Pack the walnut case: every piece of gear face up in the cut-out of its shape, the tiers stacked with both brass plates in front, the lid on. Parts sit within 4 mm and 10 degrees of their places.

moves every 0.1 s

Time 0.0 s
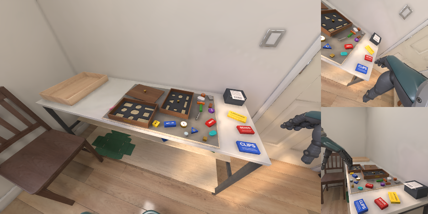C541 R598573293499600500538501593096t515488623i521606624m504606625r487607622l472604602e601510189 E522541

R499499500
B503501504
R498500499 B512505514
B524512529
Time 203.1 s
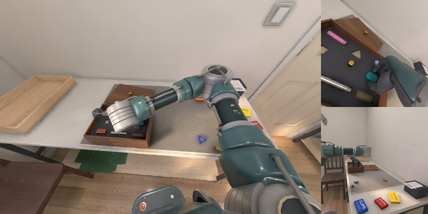C549 R472611320500600500513500599020t514523624i515571625m506545563r490543556l478542551e545557327 E486549

Rm500500501
Rm500499505r500497503l500499501
Ri500501500
Rm500499504l500499501
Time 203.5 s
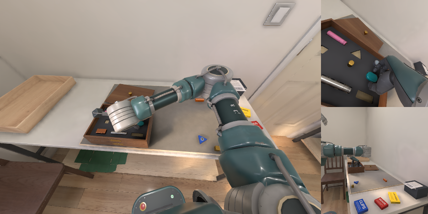C549 R472611320500600500513500599021t514522624i515572625m506544567r490540558l478541552e545557327 E486549

Rr500500502l500500501
Rm500500501l501500501
Rl501500501
Rr500501501l501500502
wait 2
Rl500499501
hold
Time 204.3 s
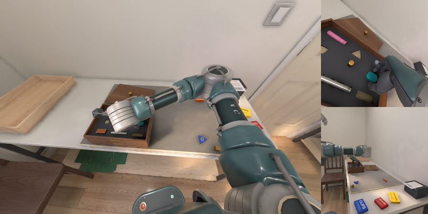C549 R472611320500600500513500599021t514522624i515572625m506544568r490541561l479541554e545557327 E486549

hold
R499495499
R499490499
R499482499t501499500m500500502r500500502l500500502
R501476500m500500504e503461498
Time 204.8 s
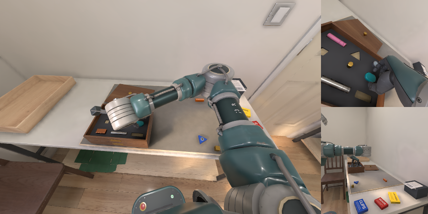C549 R472608320500600500513500599021t514522624i515572625m506544568r490541561l478540555e545555327 E486549

R514476507m500500504e519450494
R528480515t501502500i500498500m500500504r500499504l501499503e540458490
R540492522500499501500t500504500i500496500e554481486
R545500526e560497483
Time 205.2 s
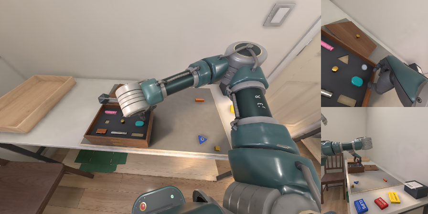C549 R480600324500600500513500599021t515522624i515572625m506544573r490540564l479539558e559539323 E486549

R547505527500498500500t500501500i500499500e561507479
R547505527t501506499i501494499m500500499r500500499l500501499e559509475
R547505527500499499500t500499500i500499500m500500501r499500500l500501500e553511473
R547505527500499500500t500505499i500494499m500500499r500500499e551510469
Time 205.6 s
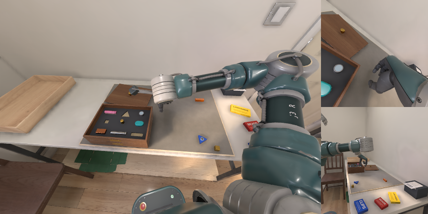C549 R502602338500600500511500599013t515527624i516566625m506543574r490540565l479539559e582542313 E486549

R548506527500499500500t499499501i499501501m500500501r500500501l500500501
R548505527501499500500t500503500i500497500m500500499r500501500
R547505526501498500500t500498501i500502501m500500501r500500501
R547505526
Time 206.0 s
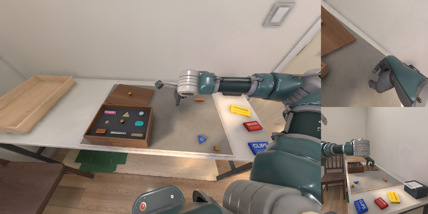C549 R522604350499600500508500600012t515528624i515566625m507543574r490540566l479539559e600547299 E486549

R548505526500499500500
R547505527500499500500
R547505527e516505477
R546505526501499500500e513504480
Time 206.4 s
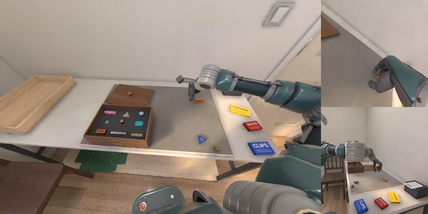C549 R542607361499600499507501600014t515526624i515567626m507543574r490540566l479539560e608551287 E486549

R544504524501498500500e509504484
R539504521e506504489
R528502516
R517501509
